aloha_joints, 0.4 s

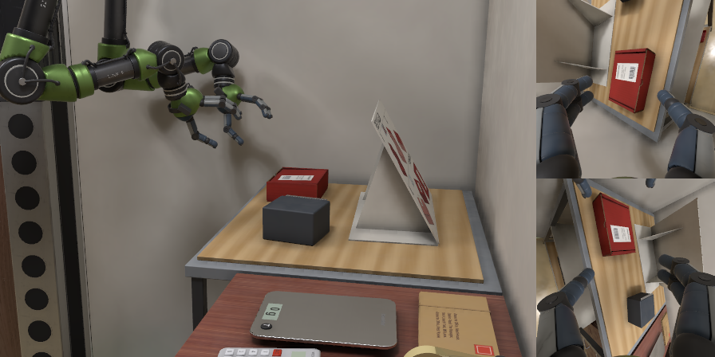R joints -31 -29 132 8 -83 32, 380 -61 210, 79 20 -57, 61 -23 76, 89, tips 0 -53 146, 12 52 147, -12 52 147. L joints -9 -13 120 18 -102 -9, 450 74 193, 60 -48 -64, -70 9 -71, 90, tips 0 54 145, 12 -52 147, -12 -53 147. Torso joints 818. Base. Camera 510 -1699 468, -1 97 -23, 100 1 0
[-0.162, -0.234, 2.092, 0.317, -1.785, -0.163, 0.71, 0.000, 0.054, 0.145, 0.012, -0.052, 0.147, -0.012, -0.053, 0.147, -0.541, -0.509, 2.301, 0.148, -1.442, 0.561, 0.70, 0.000, -0.053, 0.146, 0.012, 0.052, 0.147, -0.012, 0.052, 0.147, 0.818, 0.000, 0.000, 0.000]

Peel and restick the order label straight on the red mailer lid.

done
